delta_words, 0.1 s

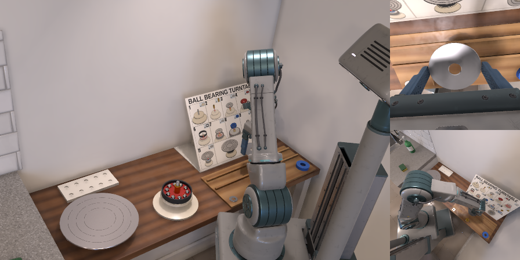R 327 933 1357, 0 100 2, 81 -1 58, 96. Base. Camera 1060, 6 54 84, 99 -10 0

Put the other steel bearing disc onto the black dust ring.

R left 46 up 10 near 35 tipaway 0 close 6 B500500500
